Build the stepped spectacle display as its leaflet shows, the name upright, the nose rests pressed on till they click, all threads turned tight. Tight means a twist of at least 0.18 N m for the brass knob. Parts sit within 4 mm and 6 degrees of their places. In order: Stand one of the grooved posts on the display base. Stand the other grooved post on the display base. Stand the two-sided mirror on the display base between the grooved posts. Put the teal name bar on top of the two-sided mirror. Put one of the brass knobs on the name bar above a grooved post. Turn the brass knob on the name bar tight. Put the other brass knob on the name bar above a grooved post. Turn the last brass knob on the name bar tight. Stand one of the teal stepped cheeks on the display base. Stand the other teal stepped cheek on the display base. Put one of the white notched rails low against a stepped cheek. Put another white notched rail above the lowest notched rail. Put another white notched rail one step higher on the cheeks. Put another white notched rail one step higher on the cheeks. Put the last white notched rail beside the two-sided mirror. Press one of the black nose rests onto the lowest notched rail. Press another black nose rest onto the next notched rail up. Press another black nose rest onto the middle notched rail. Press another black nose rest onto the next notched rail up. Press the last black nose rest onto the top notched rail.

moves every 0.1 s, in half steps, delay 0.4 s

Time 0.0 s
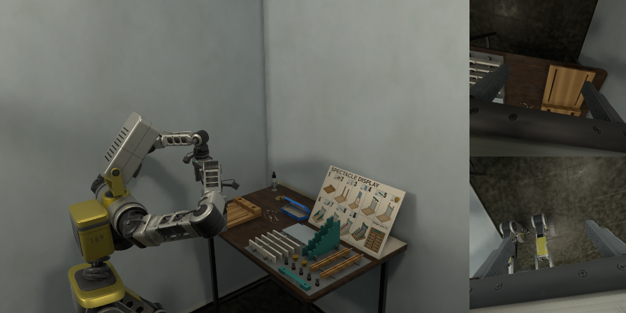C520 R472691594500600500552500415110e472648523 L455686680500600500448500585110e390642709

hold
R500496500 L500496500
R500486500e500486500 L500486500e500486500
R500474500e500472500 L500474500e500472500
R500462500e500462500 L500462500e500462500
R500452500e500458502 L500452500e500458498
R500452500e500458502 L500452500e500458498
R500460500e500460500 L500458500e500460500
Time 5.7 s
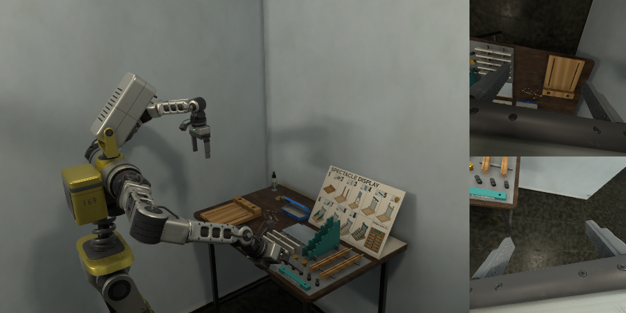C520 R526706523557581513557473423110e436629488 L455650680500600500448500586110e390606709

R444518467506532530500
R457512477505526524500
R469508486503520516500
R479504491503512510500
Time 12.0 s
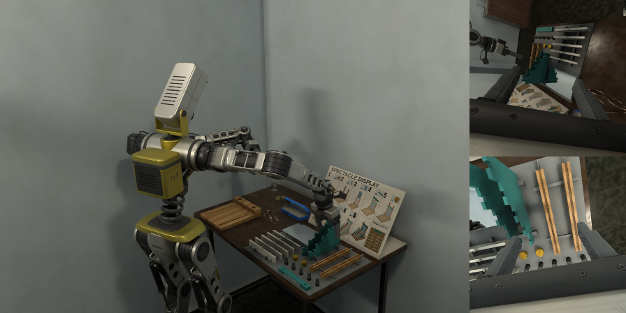C520 R582723617516598511556500417062e530627572 L516682709523556421469581549057e433656740

R500538500
R500518500
hold
hold
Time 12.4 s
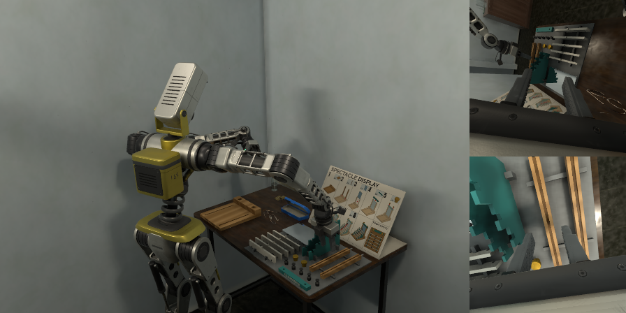C520 R582740617516598512556500417042e537633579 L516682709523556421469581549048e433656740

hold
hold
R498526500
R498548498
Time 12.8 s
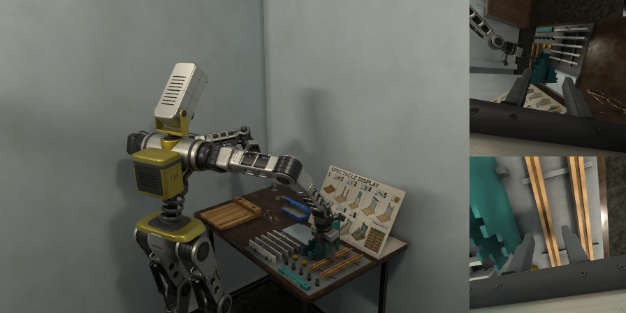C520 R582743617516598511556500417042e538634580 L516682709523556421469581549048e433656740

R500546498
R500532498
R500518500
R500510500
hold
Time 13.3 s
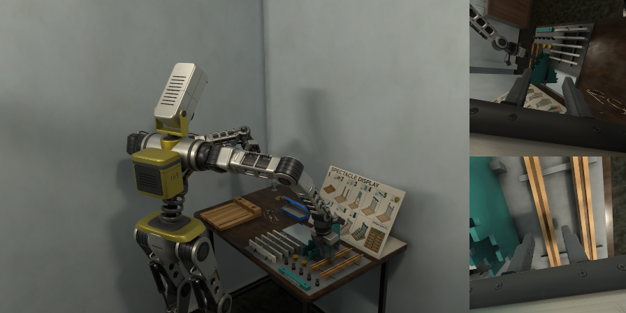C520 R582751617516598511556500417042e541638584 L516682709523556421469581549048e433656740

hold
R500500500500500500460
R500500500500500500460
R500500500500500500466
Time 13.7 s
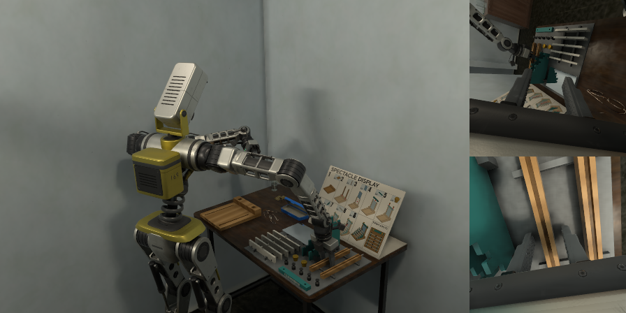C520 R582754617516598511556500417042e542640585 L516682709523556421469581549048e433656740

hold
hold
hold
hold
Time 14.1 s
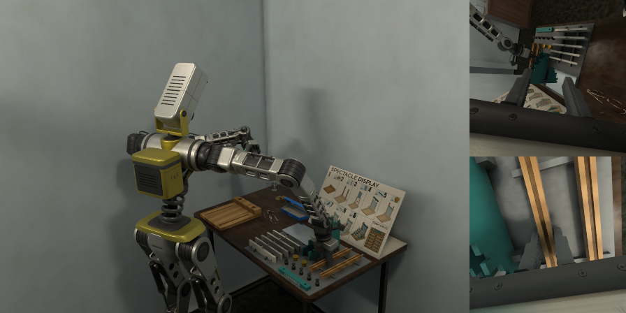C520 R582754616516598511556500417017e542640585 L516682709523556421469581549048e433656740

hold
R500480500
R500456500500498502500
R498424502504490504500
R498402504508480504500
R496392504508476504500e453462447
R494392506508476506500
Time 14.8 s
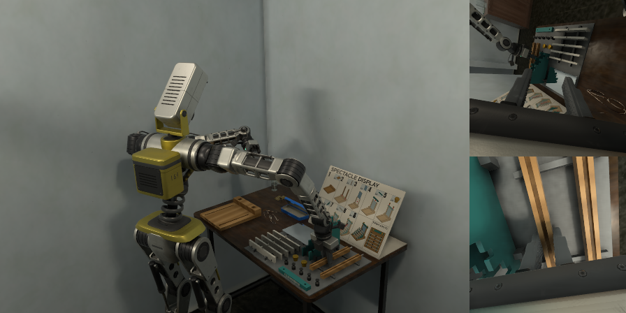C520 R582749616516598511557501418017e540637583 L516682709523556421469581549048e433656740

R485400517512472505500
R472410530516468505500
R460430542516466503500
R453448553518466501500
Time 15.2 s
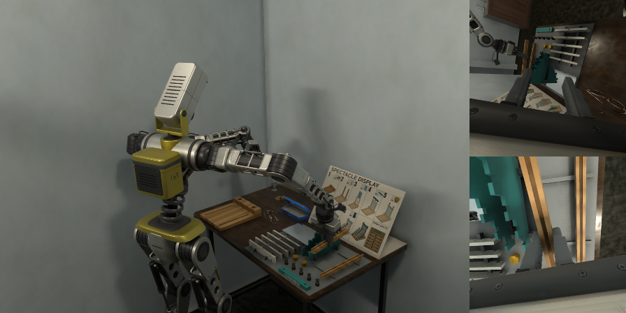C520 R580723618509597521571508430017e530628572 L516682709523556421469581549048e433656740

R446464561520468499500
R442474566520468499500
R438482568520468499500
R434490572520468499500
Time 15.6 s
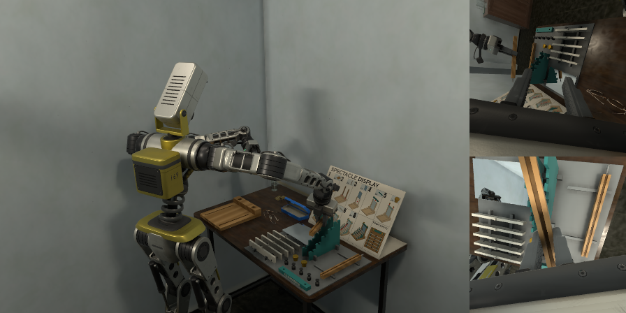C520 R573710626502594533585516450017e523625566 L516682709523556421469581549048e433656740

R432494574520468499500e508518504
R430496574520470499500e510518503
R430496572522470499500e517516511
R430496572522468499500e523518517
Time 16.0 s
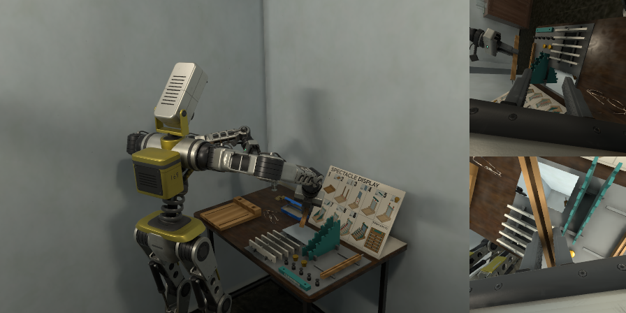C520 R559706642493588546595520475017e522626565 L516682709523556421469581549048e433656740

R430496572520468497500 L500500500
R430498572520468497500
R430498572520468499500
R434498566520470499500
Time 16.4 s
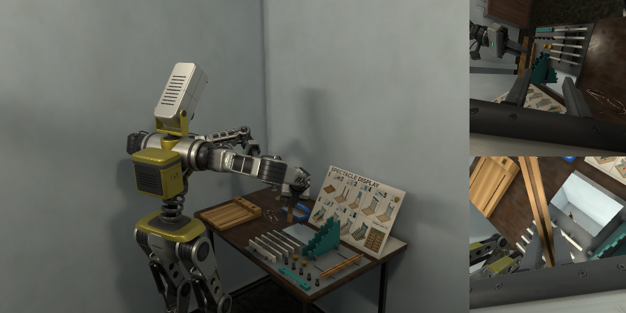C520 R542705660480579558598520505017e526630568 L516682709523556421469581549048e433656740

R451508549518478497500
R472518528512486497500
R489512511506492500500
R496504502
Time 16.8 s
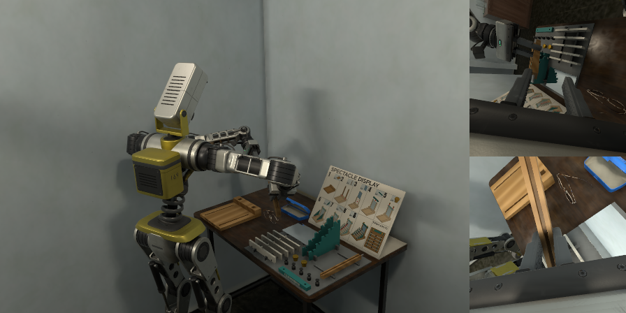C520 R528704674469571563595517528017e534635575 L516682709523556421469581549048e433656740

R500500500
hold
L502502498
L505508488
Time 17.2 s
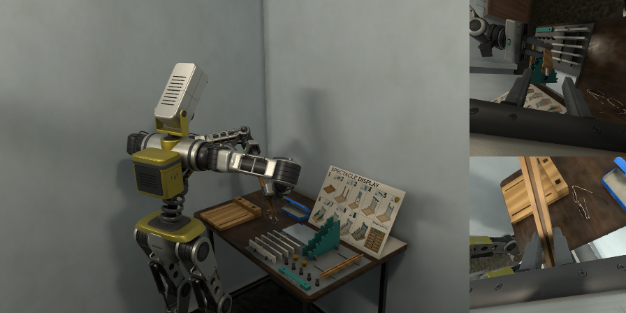C520 R524707678465568564592514536017e537636579 L516682709523556421469581549048e433656740

L509518475
L512524467500502500500
L514528461
L512530461
L510526461
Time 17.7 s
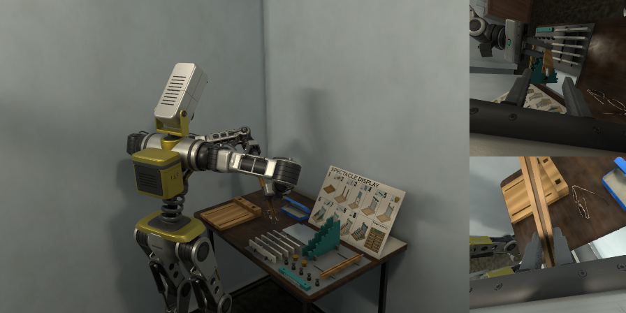C520 R525707678465568564592514536017e537636579 L517684706523556421469581549048e433657739

L508522469
L507516478
L505510488
hold
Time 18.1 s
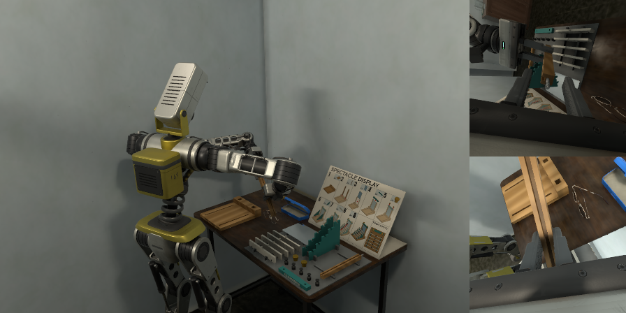C520 R525707678465568564592514536017e537636579 L519689699522556420469581549048e436661735

hold
L498498500500500498460
L498498500502500500460
L500500500500500500464
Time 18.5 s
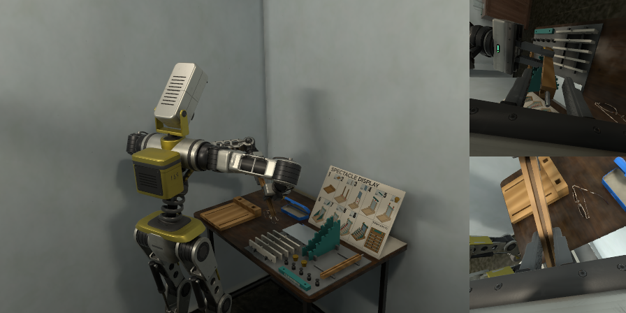C520 R525707678465568564592514536017e537636579 L521692694522556420469581549048e437662733

R500500500 L502500500500500500500
L500500500
hold
hold
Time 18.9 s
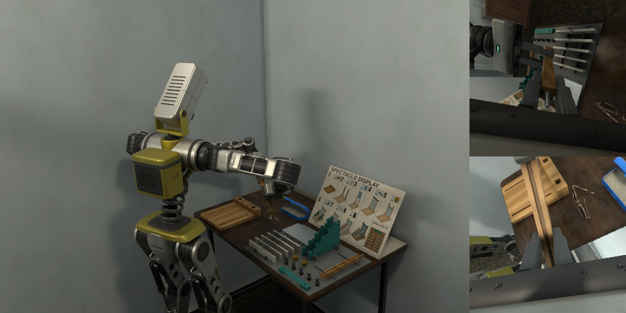C520 R525707678465568565592514536017e537636579 L520692695522557421469581550017e436662734

hold
R500500500500500500527
hold
hold
hold
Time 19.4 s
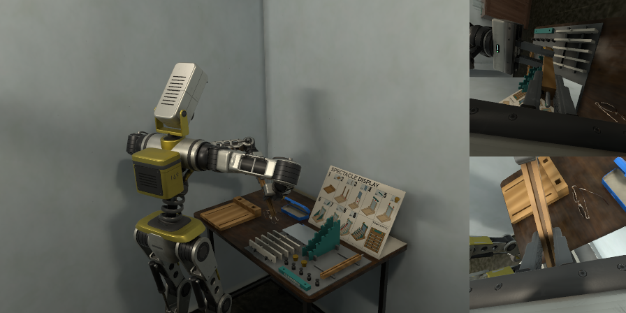C520 R525707678465568564592514535017e537636579 L520692695522557421469581550017e436662734

R504492492
R511478479
R522468465498502500500
R533468454494508500500
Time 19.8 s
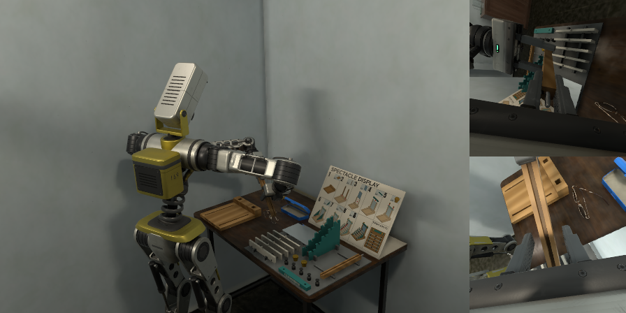C520 R525707678465568564592514535044e537636579 L520692695522557421469581550017e436662734

R543486447490518501500 L497500512504500502500
R551514445486526501500e466492470 L488500531512498505500
R557534443484530501500 L477502553521496509500
R559538442482532501500 L470502570527496510500
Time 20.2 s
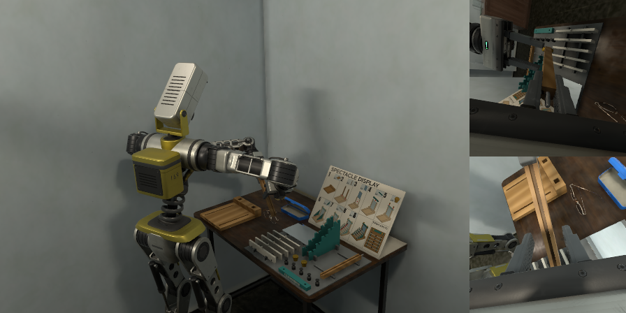C520 R530700669468570564594515531044e531633572 L520692695522557421469581550017e436662734

R559538442482532501497 L467500578531496512500
R559538440482532501500 L465500582533496512500
R557540441482532501500 L467498582531494512500
R557538441482532501500 L465498580531494512500
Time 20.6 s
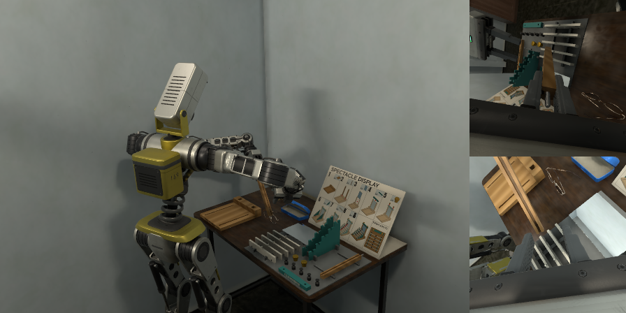C520 R541706658480577561598518509044e524631567 L516692705520569430464571560017e433658739

R557538441482532501500 L465498582533496512500
R557538441484532501500 L465498582533496512500
R557538441484532501500 L465498582531496514500
R556536439482532501500 L465498582531494514500
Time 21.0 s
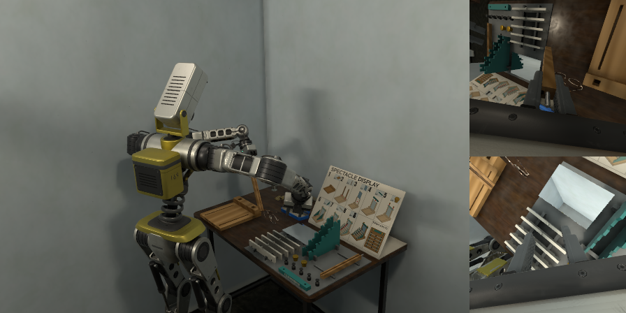C520 R555716643495585552596519479041e523628566 L507692726515587453454548575017e428650745

R556536439482532501500 L467500578531494512500
R557536441482532501500 L470506572529496510500
R556536439482532501500 L474512564525498509500
R556536439482532501500 L477520555520496507500
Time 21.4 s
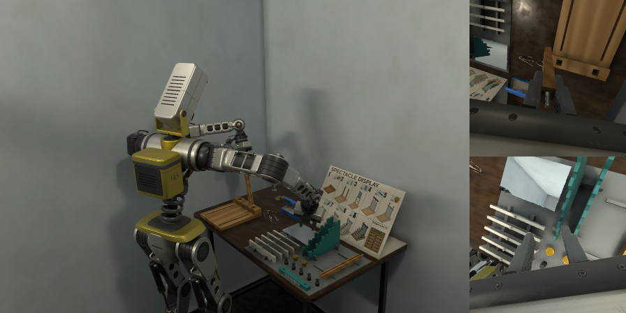C520 R566723631504590543589516457041e526627568 L501692742508596474448527581017e425642749

R554538439482532501500 L481522545518496505500
R554536439482532501500 L486518533514498503500
R547540445484528499500 L491512521508500504500
R536548458486524499500
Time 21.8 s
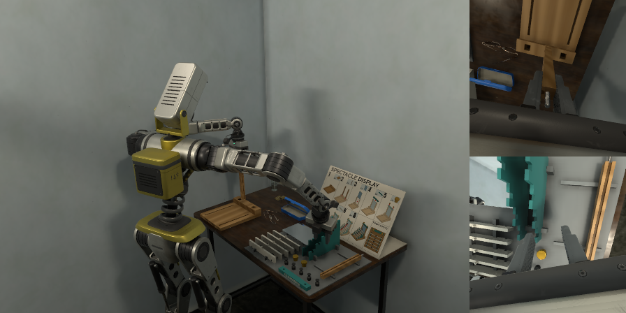C520 R579731617512595528575510435041e530628572 L495694757502600493445507583017e422640750

R523540475492518498500
R509520489
hold
R500500498498500500500
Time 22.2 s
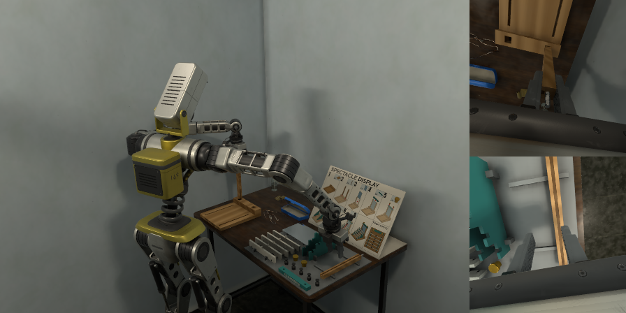C520 R589741606516598513559502419041e537633578 L493697762500600500444500583017e421640751

hold
hold
hold
L500502500
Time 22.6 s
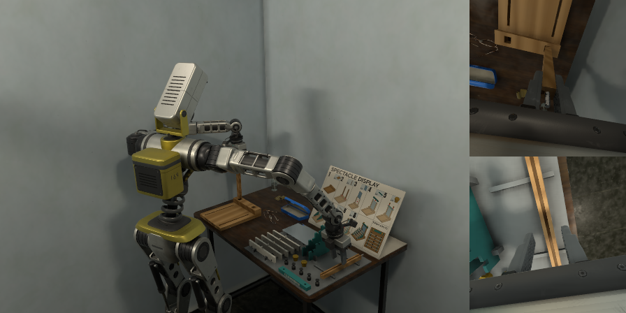C520 R590743604517598511556500417041e538634580 L493697762500600500444500583017e422640751

L502506500
L502506500502500500500
L500506500
L498508500
L498510500
L500510500
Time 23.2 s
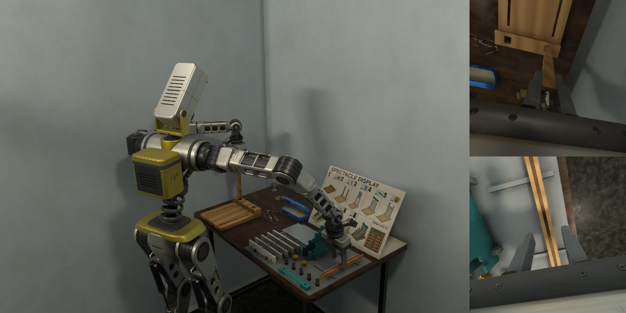C520 R590743604516598511556500417041e538634580 L493698762500600500444500583017e422640750

L500512500
L500510500
L500510500
L500510500
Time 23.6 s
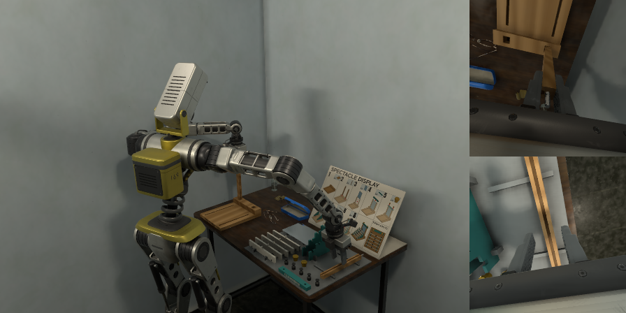C520 R590743604516598511556500417041e538634580 L493700762500600500444499583017e422641751

L500510500
L500508500
L500508500
L500510500
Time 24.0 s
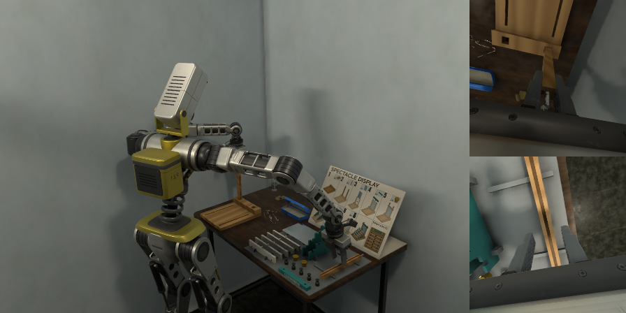C520 R590743604516598511556500417041e538634580 L493702761500600501444499583017e422643750

L500510500
L500510500
L500510500
L500510500
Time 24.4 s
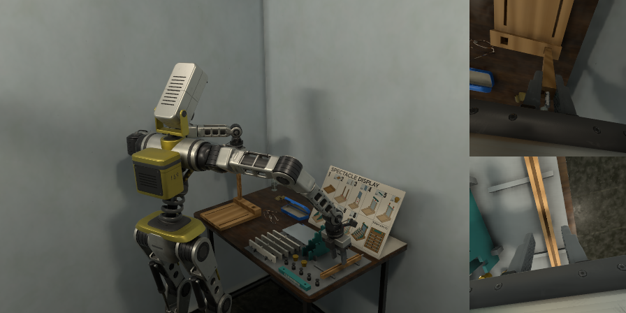C520 R590743604516598511556500417041e538634580 L493704762500600500444499583017e422644750

L500508500
hold
hold
R500500502 L500500500
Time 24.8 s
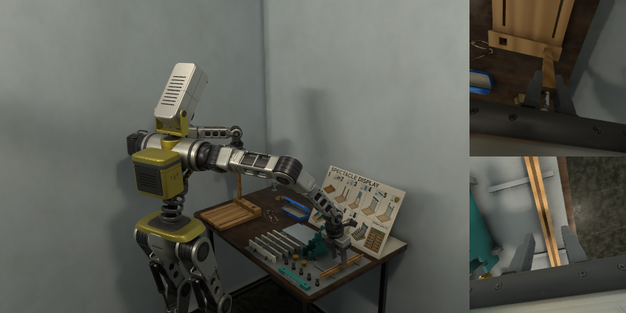C520 R590743604516598511556500417041e538634580 L493707761500600501444499583017e422645750

hold
hold
hold
R500526498 L500500500500500500531
R498548498
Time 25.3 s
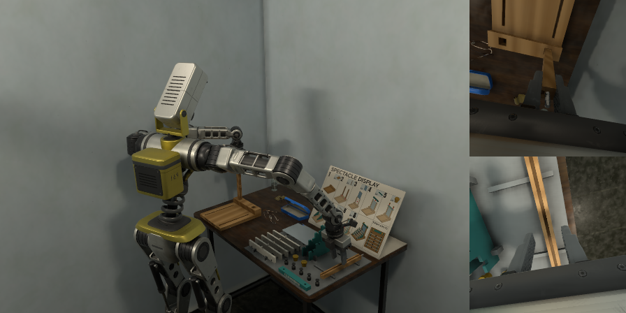C520 R590743604516598511556500417041e538634580 L493707761500600501444499583017e422645750

R498546500
R500532498
R500520498
R500510500
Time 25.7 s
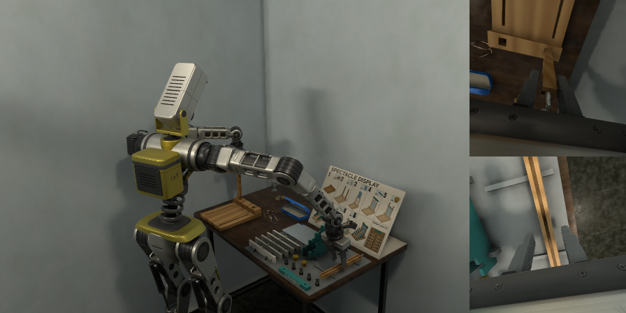C520 R590749604516598511556500417041e540637583 L493707761500600501444499583048e422645750

hold
hold
R500500500500500502460
hold
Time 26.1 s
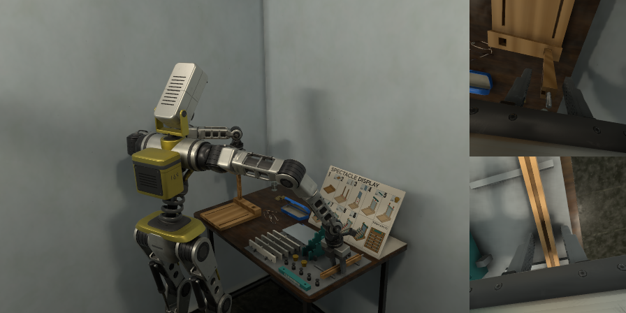C520 R590754604517598511556500417041e542640585 L493707761500600501444499583048e422645750

hold
hold
hold
hold
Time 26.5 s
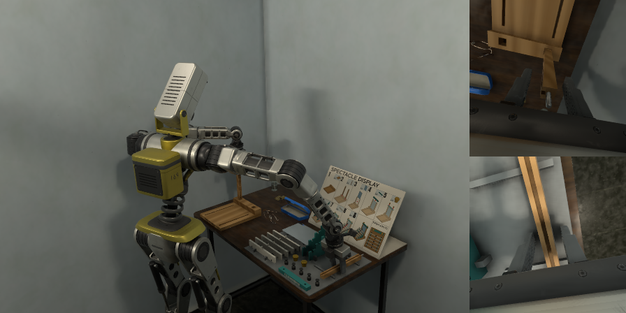C520 R590754604516598511556500417017e542640586 L493707761500600501444499583048e422645750

R500480500 L500476500
R500456500502498500500 L500450500
R498426500504490502500 L500424500
R496404504506482504500 L502414494496500498500
R491396513508476506500 L510430473486502495500
R479402523512472505500 L521456451475504491500
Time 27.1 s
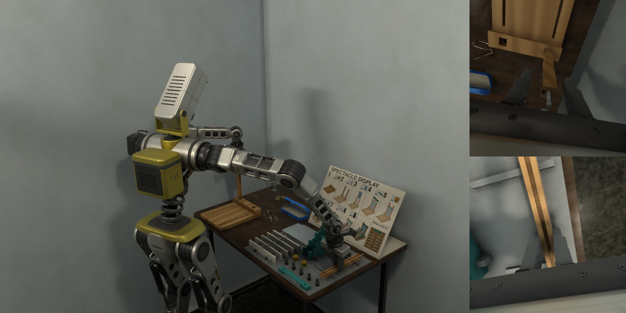C520 R590751604516598511556500417017e540638583 L493703762500600501444499583048e422642750

R464420540514470503500 L529480440471504490500
R451438557518468501500 L528494436469504488500
R444456569518466501500 L528498436467504488500
R438466574518468499500e475498479 L528496438467506488500
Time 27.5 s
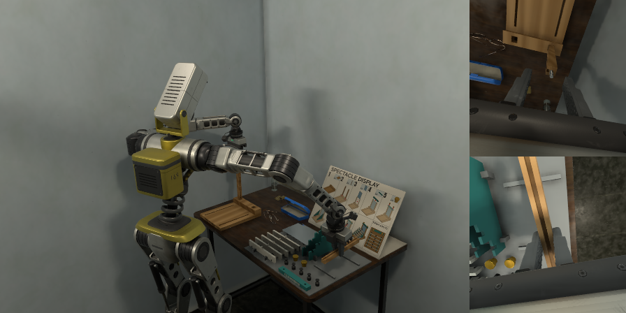C520 R588730606511598518568506427017e531628573 L494687757503600493445507583048e422636750

R432474576520468499500 L530496438469506488500
R430478576520468499500 L528496436469504488500
R431482580520468499500 L528494436469504488500
R431484582520468499500 L528494438467506488500
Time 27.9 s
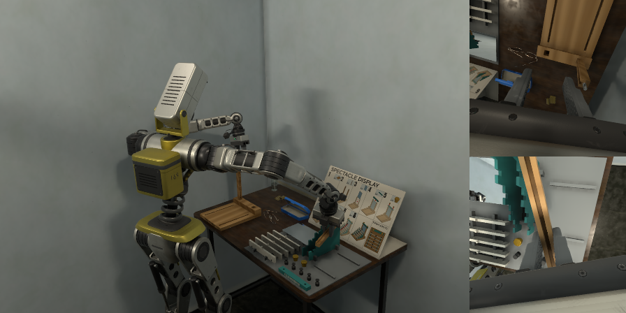C520 R577717619504595532584514447017e524625568 L501685743510595469450531580048e424641749

R429484580520468499500 L528494438467506488500
R427482578520468499500 L528494438469504488500
R427484578518468499500 L528492438469504488500
R429484578518468499500 L527492440469504490500
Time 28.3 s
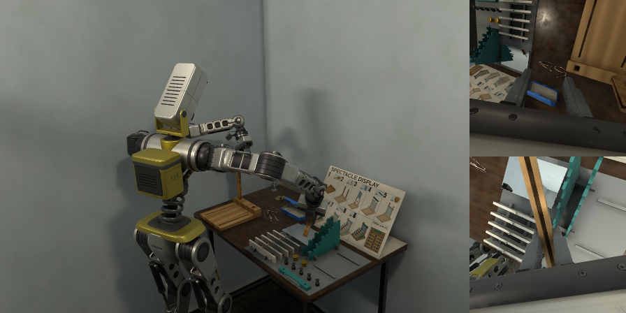C520 R562712636496589546594519471017e523626566 L507684729517583447457554572048e427647746

R429482578520468499500 L521494453473504492500
R429482578520468499500 L516496465482504493500
R426484576520470499500 L509498481490500495500
R430486572518470499500
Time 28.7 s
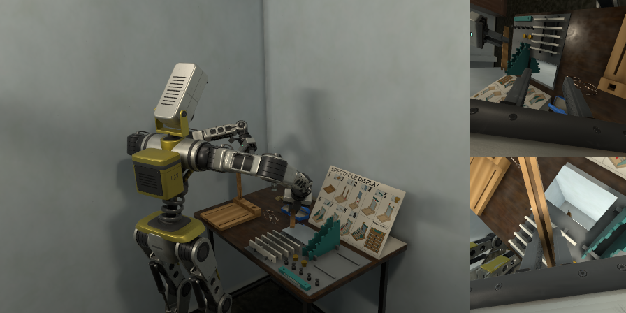C520 R544708656483580557598520502017e526629569 L514682714521564426465576556048e431654742

R449498553514476499500 L498500500500500500500
R472512532512484497500
R489512513 L500500500
R498504502502498500500
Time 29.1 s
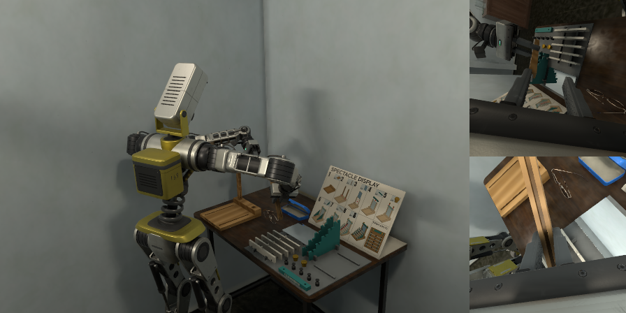C520 R530705672471573562595517525017e534633576 L516682709523556420469582549048e433657740

hold
R500500500
L502500498
L505508488
